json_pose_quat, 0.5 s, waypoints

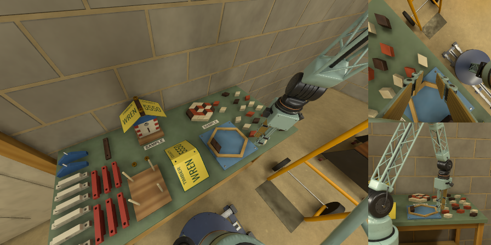R 589 91 78, -1 2 -100, -99 -17 1, 46. Base. Camera 46 251 671, 54 34 -77, 53 -85 0
{"arm": {"position": [0.589, 0.091, 0.078], "rotation": [0.003, -0.764, 0.645, 0.011], "gripper": 0.046}, "base": [0.000, 0.000, 0.000]}

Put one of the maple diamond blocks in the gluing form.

{"arm": {"position": [0.633, 0.041, 0.066], "rotation": [0.002, -0.825, 0.565, 0.001], "gripper": 0.047}}
